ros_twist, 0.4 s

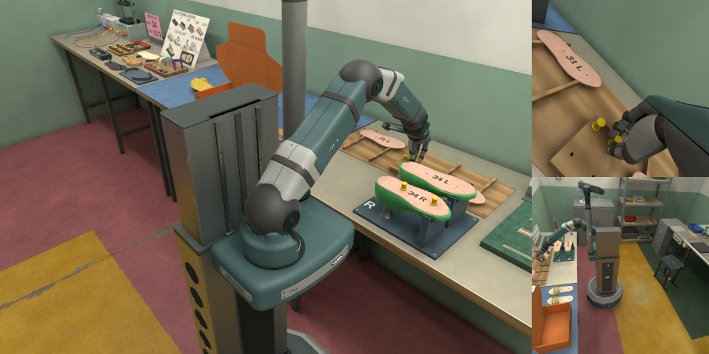R -13 692 38, 0 0 -100, -8 100 0, 7, tips 15 34 125, 24 54 126, 7 57 126. Base. Camera 558 -409 748, -65 52 -55, 64 77 -4

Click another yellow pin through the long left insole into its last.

twist: {linear: {x: 0.003, y: 0.000, z: 0.011}, angular: {x: 0.00, y: 0.00, z: 0.00}}
gripper: {position: 0.000}
thumb: {thumb_x: 0.003, thumb_y: 0.014, thumb_z: -0.004}
index: {index_x: -0.003, index_y: 0.001, index_z: -0.002}
middle: {middle_x: 0.000, middle_y: -0.008, middle_z: -0.002}
cmd_vel: {linear: {x: 0.000, y: 0.000}, angular: {z: 0.000}}
